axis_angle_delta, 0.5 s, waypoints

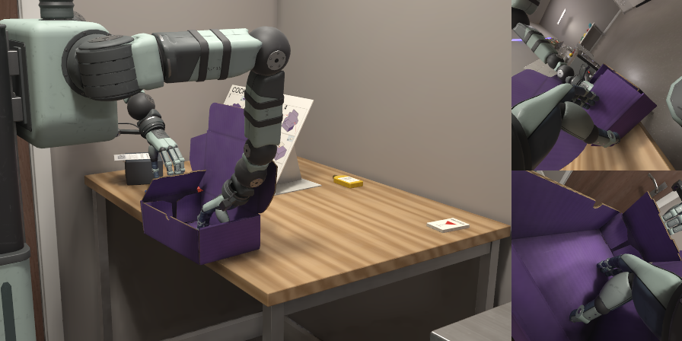R 373 -37 773, 4 4 -100, -31 95 3, 81, tips 13 -10 103, 18 89 104, 3 90 105, -11 90 102. L 329 131 887, 2 -20 -98, -7 98 -21, 66, tips 13 0 104, 17 -78 106, 4 -79 105, -10 -80 102. Base. Camera -357 -1296 1307, 54 81 -25, 83 -55 1

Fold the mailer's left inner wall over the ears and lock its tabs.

right position: 0.0 -0.2 -1.0; rotation: -0.96 0.14 -0.25 1.1; gripper: 7.2; thumb: 0.0 0.4 0.0; index: 0.0 0.0 0.0; middle: -0.1 -0.1 0.1; ring: 0.0 0.0 0.0
left position: 0.2 -1.0 -0.2; rotation: -1.00 -0.09 0.02 0.3; gripper: 6.7; thumb: 0.0 0.1 0.1; index: 0.1 -0.1 -0.1; ring: 0.0 0.0 0.0
base: 0.0 0.0 0.0
